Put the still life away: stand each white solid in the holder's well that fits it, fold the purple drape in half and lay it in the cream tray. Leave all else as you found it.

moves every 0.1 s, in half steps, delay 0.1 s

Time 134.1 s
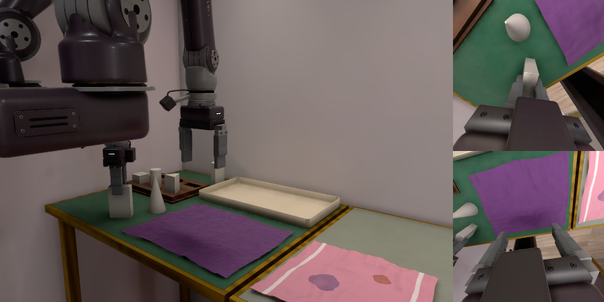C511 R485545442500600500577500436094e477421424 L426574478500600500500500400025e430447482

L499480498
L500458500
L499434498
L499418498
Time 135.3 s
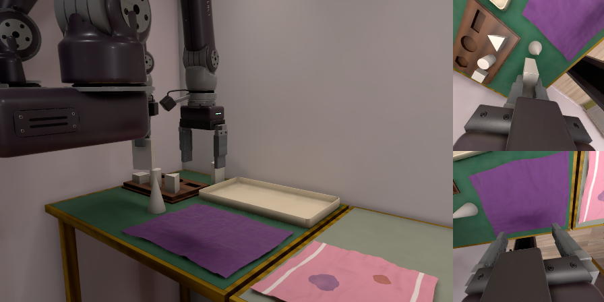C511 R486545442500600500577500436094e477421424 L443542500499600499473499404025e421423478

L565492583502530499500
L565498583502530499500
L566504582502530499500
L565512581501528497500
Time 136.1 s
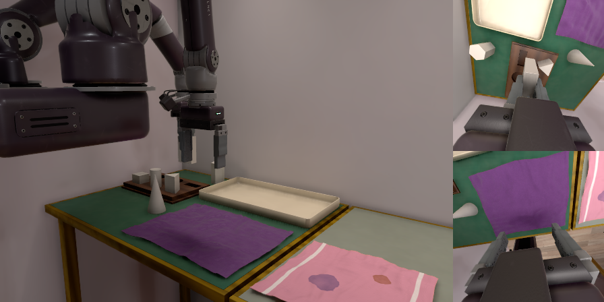C511 R486545442500600500577500436094e477421424 L469549533499600499437499422025e433449494

L511564512
L503566501
L499552498501500497500
L498534496
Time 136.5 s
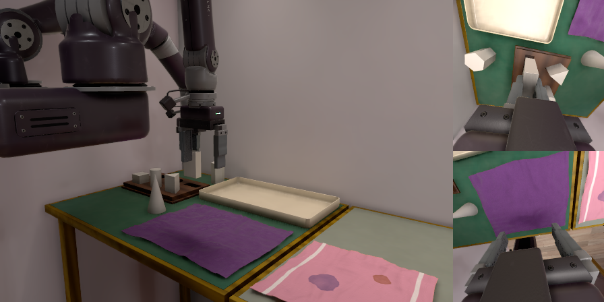C511 R485545442500600500577500436094e477421424 L471563535500600500435500424025e435460496

L496516497
hold
hold
hold
hold
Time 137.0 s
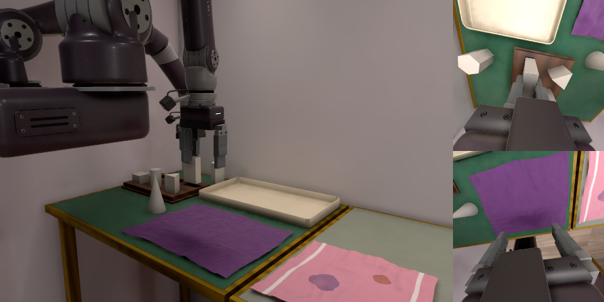C511 R485545442500600500577500436094e477421424 L470565535500600500435500424025e435462496

L499504498500502500500
L498510501500504500500
L497514499
L499514498
L499514498
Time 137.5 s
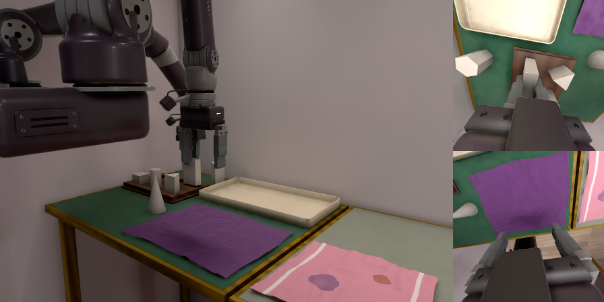C511 R485545442500600500577500436094e477421424 L470568536500600500434500425025e435465497

L499514498
L499512498502500499500
L499510498
L498506496
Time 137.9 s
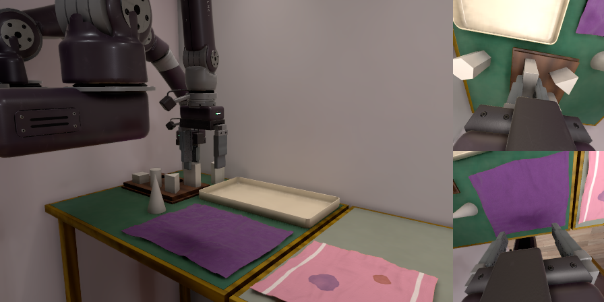C511 R485545442500600500577500436094e477421424 L470571536500600500434500425025e435467497

hold
hold
L497502499498500501523
hold
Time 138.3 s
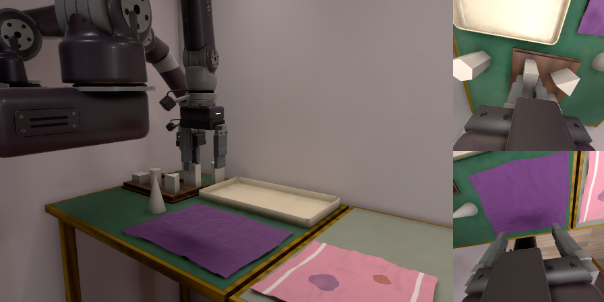C511 R485545442500600500577500436094e477421424 L470571536500600501434500425025e436468497

hold
hold
L500488496
L498474492
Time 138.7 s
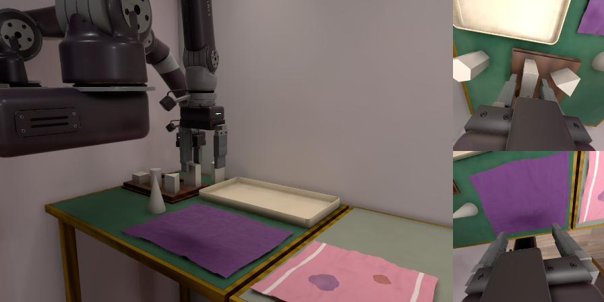C511 R485545442500600500577500436094e477421424 L470572536499600500434499425048e436467497

L490464481
L478458459
L469456437
L462462420500498500500
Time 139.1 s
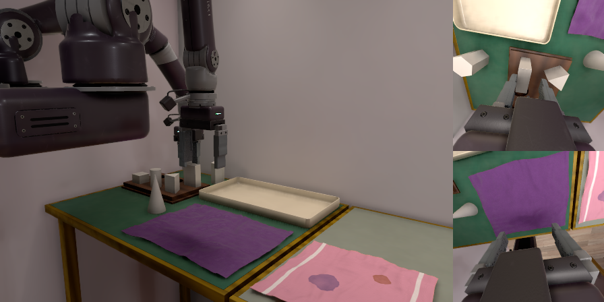C511 R485545442500600500577500436094e477421424 L467564530500600500434500425048e434454493

L457470410
L456476408
L455482406
L454488404
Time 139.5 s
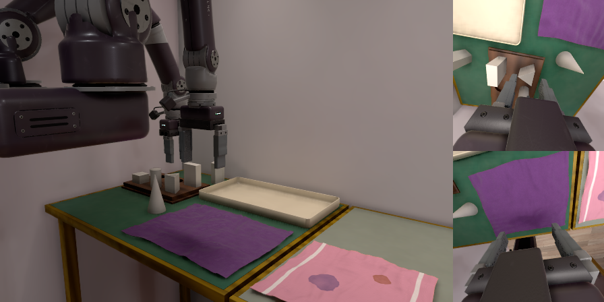C511 R485545442500600500577500436094e477421424 L459558511500600501435501424048e432440485

L456492408498498501500
L458498416
L466504432
L478510455
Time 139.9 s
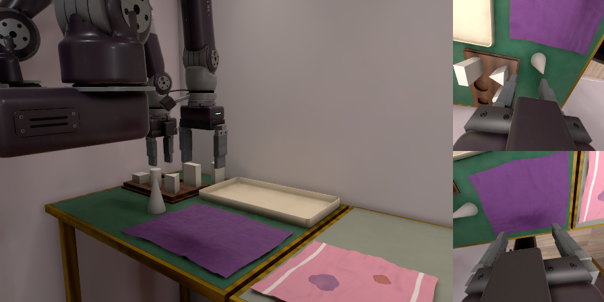C511 R485545442500600500577500436094e477421424 L450558492500600501436501423048e431434477

L488508477
L494504489
hold
hold
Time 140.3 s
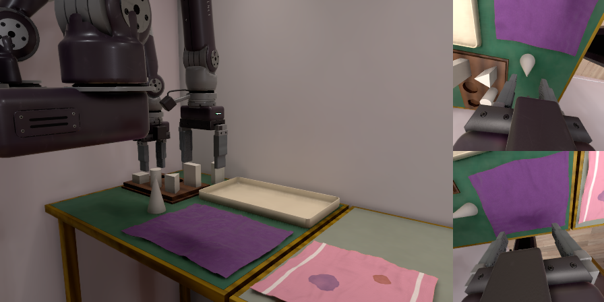C511 R486545442500600500577500436094e477421424 L448559488500600500436500424048e432435476

hold
hold
L502514499500500500508
L504532498
L502546499
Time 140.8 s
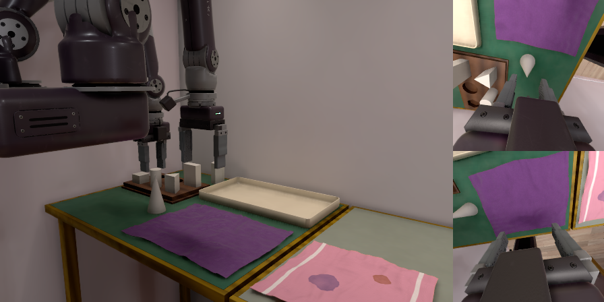C511 R485545442500600500577500436094e477421424 L448562488500600500436500424056e433438477

L500556500
L499560498
L498558496
L496548497
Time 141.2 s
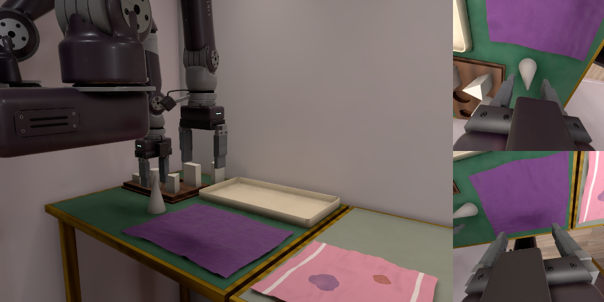C511 R486545442500600500577500436094e477421424 L448574488500600500436499424056e438450480

L497532499
L499516498
hold
hold
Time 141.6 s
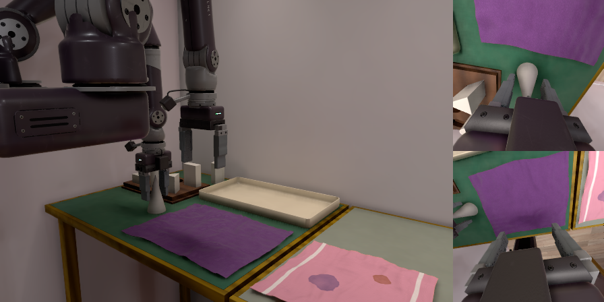C511 R486545442500600500577500436094e477421424 L448581488500600500436500424056e439455481

hold
L497498499500500500460
L497498499500500500460
L499498498500500500460
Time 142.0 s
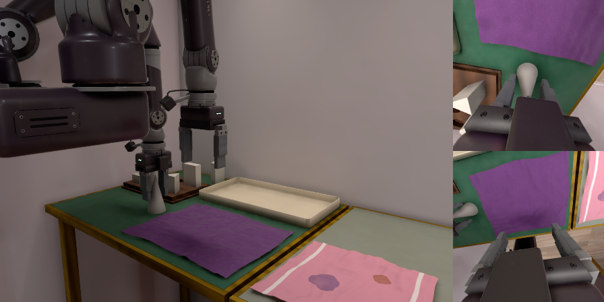C511 R486545442500600500577500436094e477421424 L448580488500600500436500424033e439454481

L499498498500500500490
L500498500500500500490
L500498500500500500490
L499488498
L499470498500498500500
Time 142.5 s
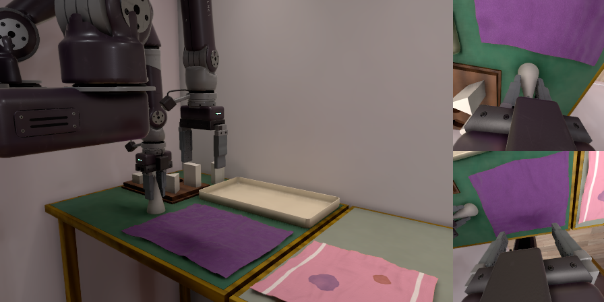C511 R486545442500600500577500436094e477421424 L448580488500600500436499424032e438454480

L500450509
L501434527500496500500
L504430550500492500500
L505434570500490500500
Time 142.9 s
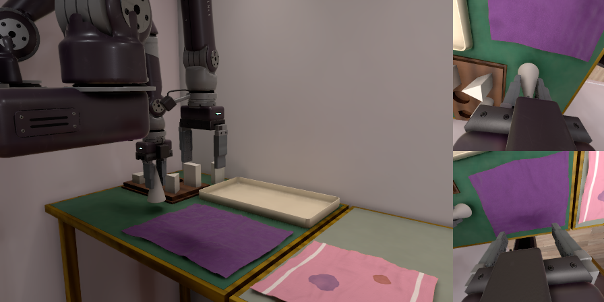C511 R486545441500600500577500436094e477421424 L449569492500600500438500422032e433443481

L507442587500490500500
L508450596501488502500
L508460600501488502500
L509466602502488499500
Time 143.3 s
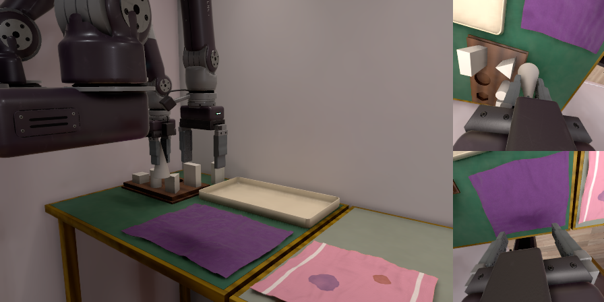C511 R485545442500600500577500436094e477421424 L450557511500600499444499417032e427438488

L509476602502488499500
L508484604503488501500
L509496602503488501500
L509510595502490499500
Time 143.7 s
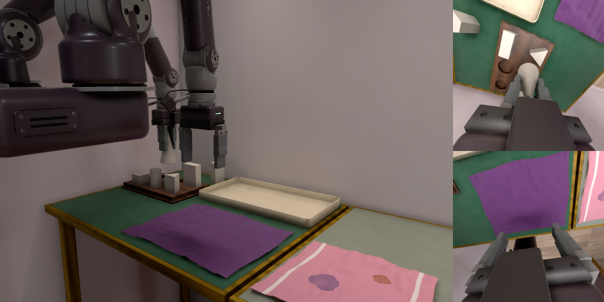C511 R485545442500600500577500436094e477421424 L452552534500600499452499412032e424445497

L507528578502492499500
L503544548502494499500
L501556524
L501566506502498499500
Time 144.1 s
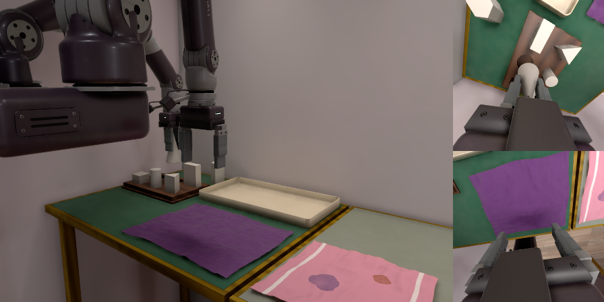C511 R485545442500600500577500436094e477421424 L453559549500600499457499410032e424460504

L501562497
L502544495
L501524497
hold
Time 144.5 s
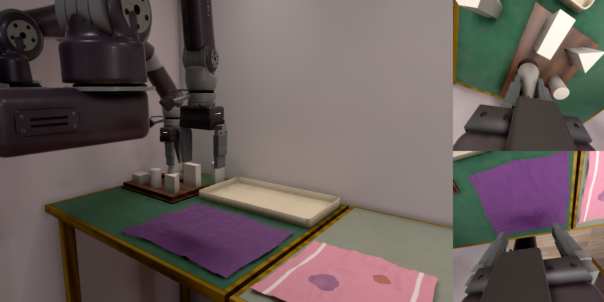C511 R485545442500600500577500436094e477421424 L453570550500600500458499409032e425468505

hold
hold
hold
hold
L503504496
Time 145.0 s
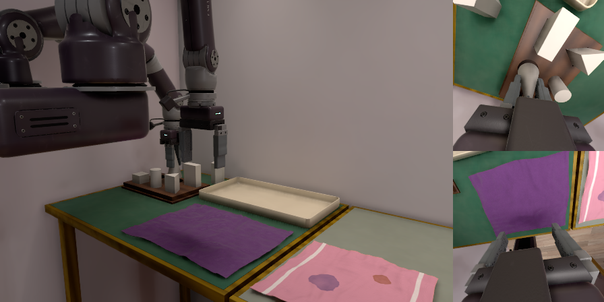C511 R485545442500600500577500436094e477421424 L453572550500600500458500409032e425469505

L505510497
L504514498
L499516498
L499514498
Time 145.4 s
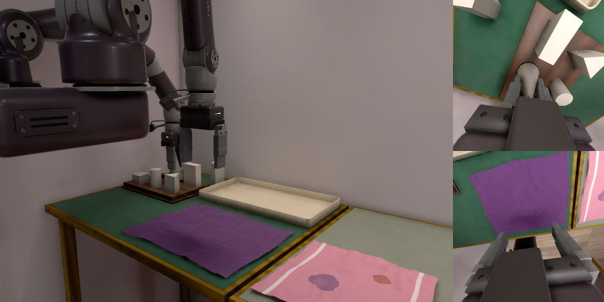C511 R485545442500600500577500436094e477421424 L454574550500600500458500409032e425472505

L499514498
L499514498
L499512498
L501506497
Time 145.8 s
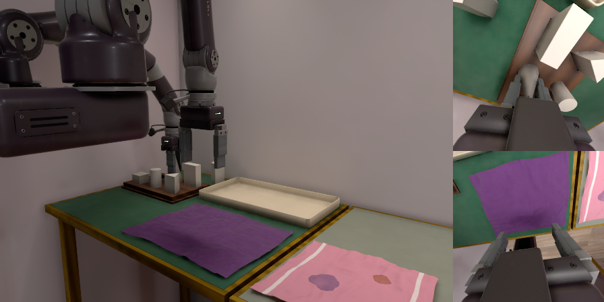C511 R485545442500600500577500436094e477421424 L454578550500600500458500409032e425475505

hold
hold
L499502498502500499524
hold
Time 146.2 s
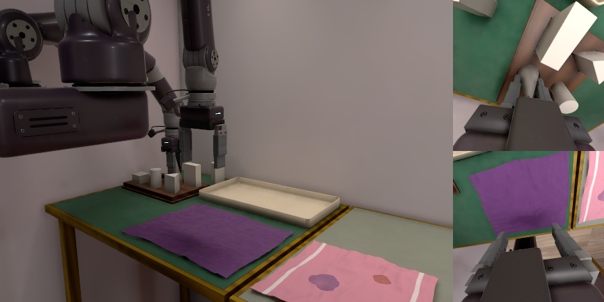C511 R485545442500600500577500436094e477421424 L454578550500600500457500409032e425476505

hold
L499498498500500500500
L501494497
L501482497500502500500
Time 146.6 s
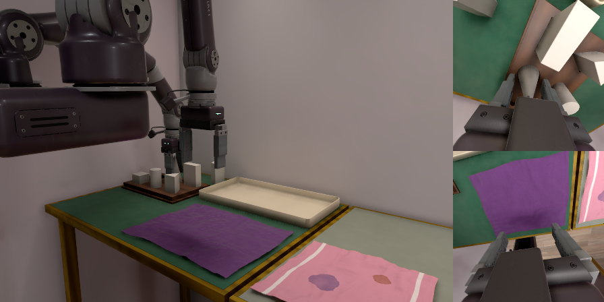C511 R485545442500600500577500436094e477421424 L454579550500600500457500410056e425476505

L502468495500506500500
L504460491500512500500
L510460488500516500500
L514460484500520500500
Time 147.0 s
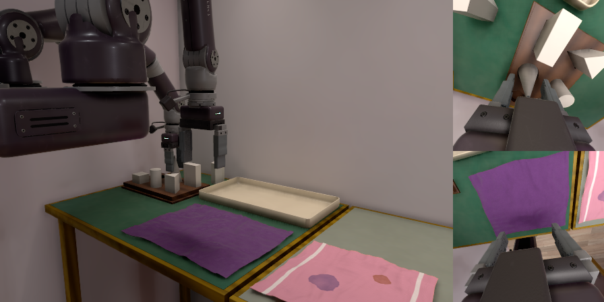C511 R485545442500600500577500436094e477421424 L455574549500600500453500412056e426471505

L517462482500522500500
L520464478500522500500
L523468474500524500500
L526470473500524500500
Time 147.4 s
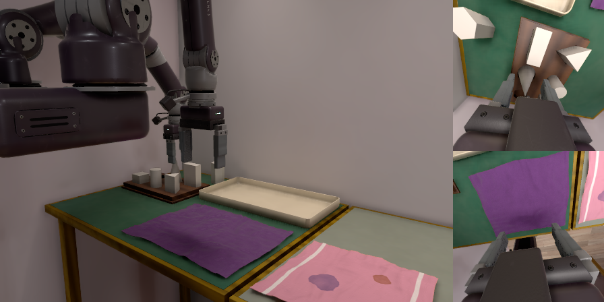C511 R485545442500600500577500436094e477421424 L459565545500600500438500421056e429461501

L530472471500524500500
L530476471500522500500
L527484470500518500500
L522496477500514500500
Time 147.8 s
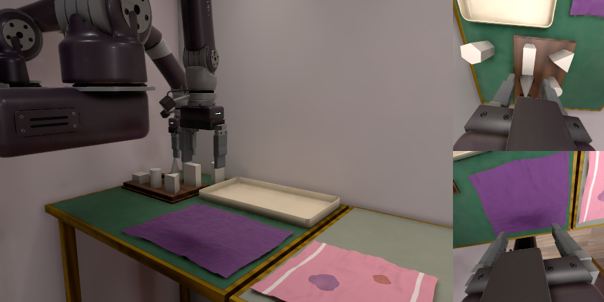C511 R485545442500600500577500436094e477421424 L466560539500600501425501433056e432457497

L513504486500510500500
L505504493
hold
hold
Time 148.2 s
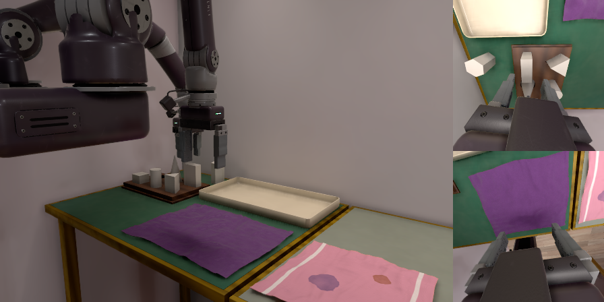C511 R486545442500600500577500436094e477421424 L468560536500600501422500438056e433458496

L499498498
B501500500
B508499500
B521498500
B535497500
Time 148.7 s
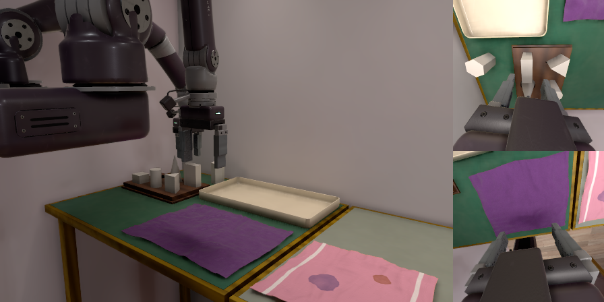C511 R486545443501600501577500436094e480421427 L469560537500600501422501438056e436458499

B544496499
L506504506498500501500 B547496499
B543497500
B535497500
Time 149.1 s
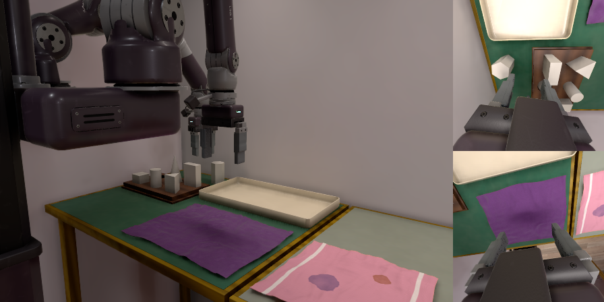C511 R501546457500600500576500435094e493421440 L484561552500600500422500438056e450458513

B521498500
hold
hold
hold
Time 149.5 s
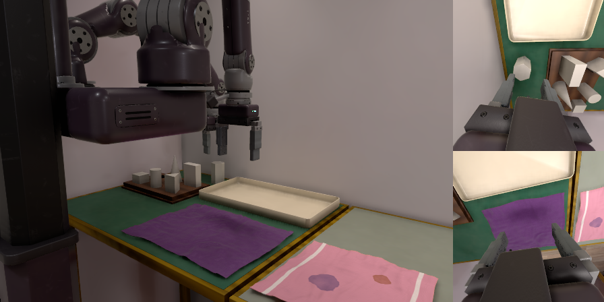C511 R506545462500600500576500436094e497421444 L489560557500600500422500438056e454457516

hold
hold
hold
hold
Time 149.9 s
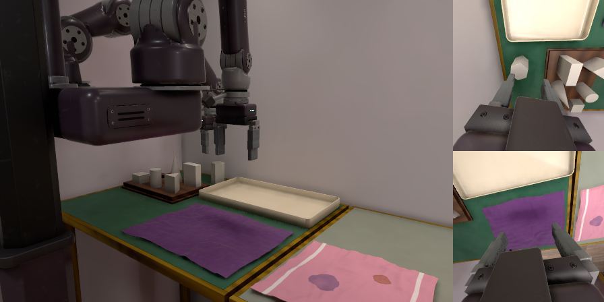C511 R506545462500600500576500436094e497421444 L489561556500600500422500438056e454458516

hold
hold
hold
L506504506500500500509
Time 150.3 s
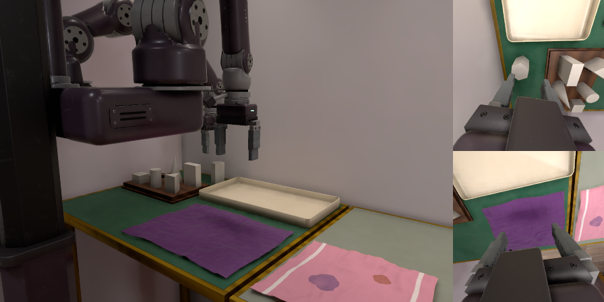C511 R506545461500600501576500436094e497421444 L489560556500600501422500438056e454458516

L514510513
L515520515
L513526511
L508524507
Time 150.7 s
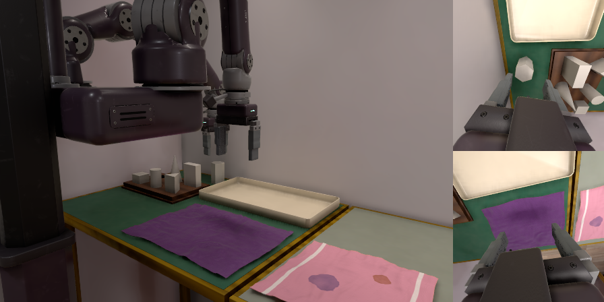C511 R506545462500600500576500436094e497421444 L491564559500600500422500438065e455465518

L503518501
L500510500500500500500
hold
hold
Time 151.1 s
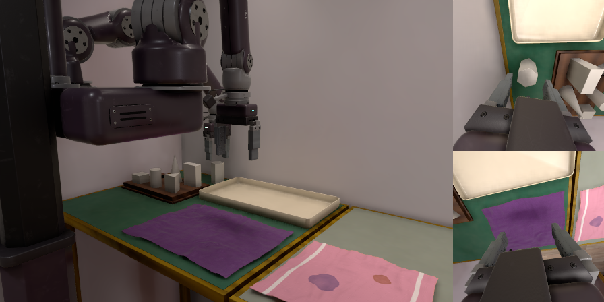C511 R506545462500600500576500436094e497421444 L492567560500600500422500438065e455469518

hold
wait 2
L496516497
L495534498
L496538497
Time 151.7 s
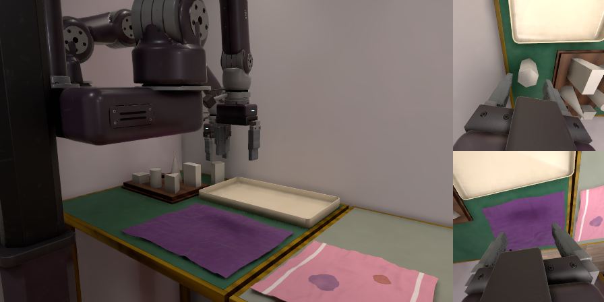C511 R506545461500600500576500436094e497421444 L492570560500600500422500438065e455472518

L499532498
L499518498
hold
hold
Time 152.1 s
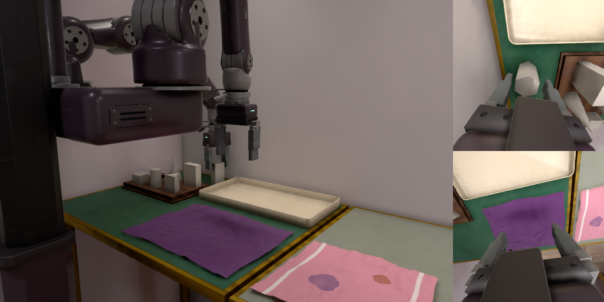C511 R506545462500600500576500436094e497421444 L492576560500600500422499438065e456476519

hold
hold
L499498498499500498460
L499498498499500498460
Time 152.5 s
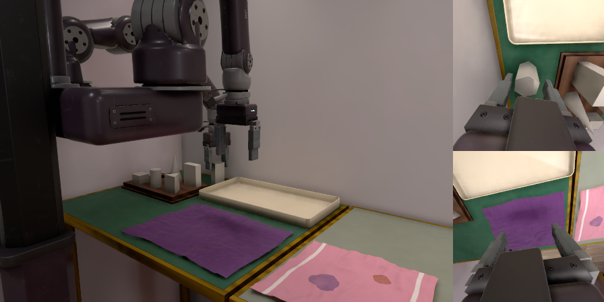C511 R506545462500600500576500436094e497421444 L492576560500600500422500438057e455476519

L499498498500500500460
L499498498500500500490
L499498498502500499490
L499498498502500499490
L497490499500498500500
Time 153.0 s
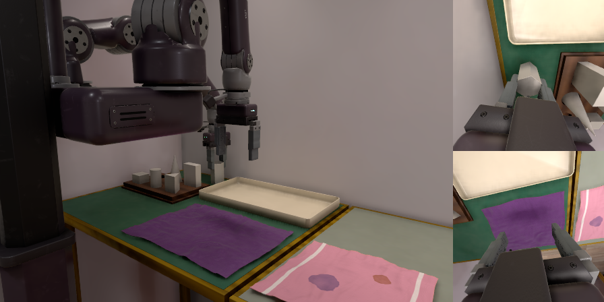C511 R506545462500600500576500436094e497421444 L492576560501600500422500438043e455476519

L493476499500494500500
L481464499500486500500
L463460499500478500500
L451462501500472500500
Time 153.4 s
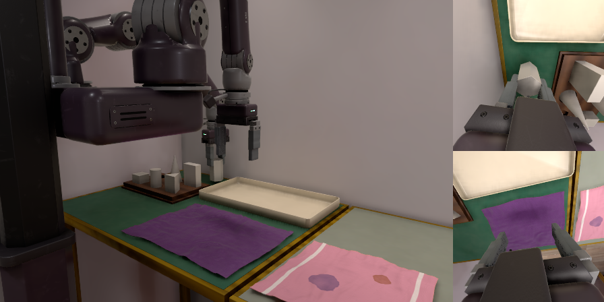C511 R506545462500600500576500436094e497421444 L489571560501600500426501432043e453467519

L444468500498466501500
L442476501498464501500
L442482501499464503500
L445484502499464503500
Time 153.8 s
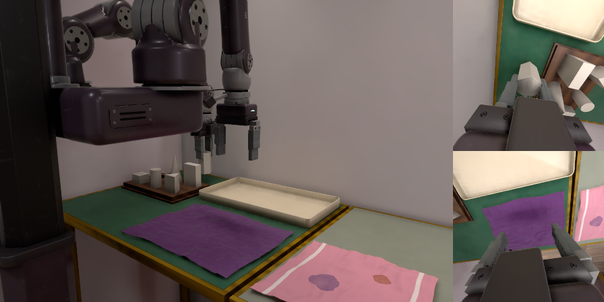C511 R506545462500600500576500436094e497421444 L477565561501600500446501416043e447458521

L446486501500464500500
L448488500500464500500
L446488501501462502500
L446490501499464503500
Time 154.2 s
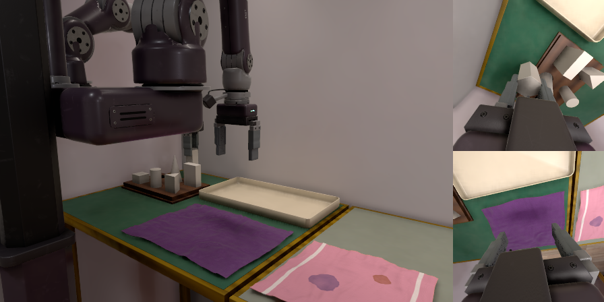C511 R506545462500600500576500436094e497421444 L465563562501600500472500404043e440452522

L446494501498464501500
L447496503500464500500
L444496500500464500500
L442498501500464500500
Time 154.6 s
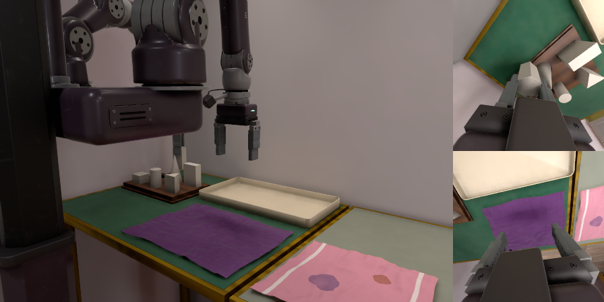C511 R506545462500600500576500436094e497421444 L453562563501600500499500400043e433449524

L439504501501464502500
L440510502501466502500
L449516502500472500500
L463518499500480500500
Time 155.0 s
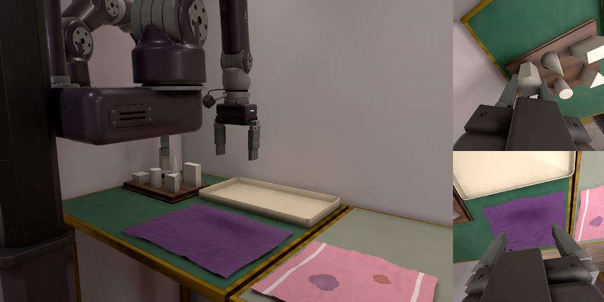C511 R506545462500600500576500436094e497421444 L442563563501600500523500403043e428449526

L478518498501488502500
L492512498501492502500
hold
L501498497500500500500
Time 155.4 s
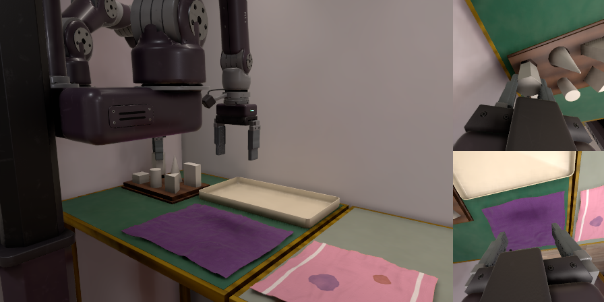C511 R506545462500600500576500436094e497421444 L436568564500600500534500406043e425452528

hold
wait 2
L502502499500502500500
L505508497
L504512495
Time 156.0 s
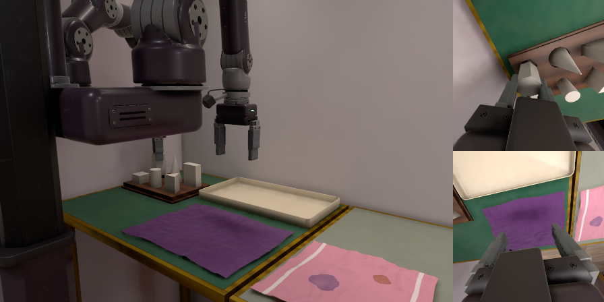C511 R506545462500600500576500436094e497421444 L437569564500600500533500406043e425453528

L501514497
L499514498
L499512498
L501512497
